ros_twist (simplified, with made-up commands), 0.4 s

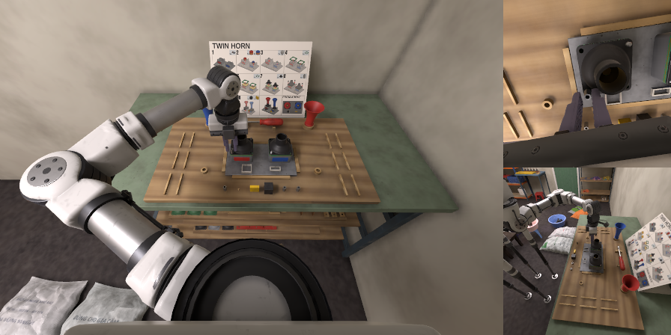R 689 69 960, 0 0 -100, 8 -100 0, 16. Base. Head 0 52. Camera 245 0 1423, 61 0 -79, 0 -100 0

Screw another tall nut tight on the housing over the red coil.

twist: {linear: {x: -0.050, y: 0.008, z: 0.045}, angular: {x: 0.00, y: 0.00, z: 0.84}}
gripper: {position: 0.022}
cmd_vel: {linear: {x: 0.000, y: 0.000}, angular: {z: 0.000}}
head: {pan: 0.00, tilt: 0.00}
